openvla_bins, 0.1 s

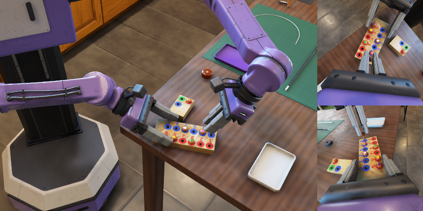R 28 61 936, 84 48 24, -22 72 -65, 69. L 131 48 903, -51 60 62, -5 -74 67, 13. Camera 1564, 1 -67 -74

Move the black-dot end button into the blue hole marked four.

128 128 128 128 128 128 160 128 128 128 128 128 128 1
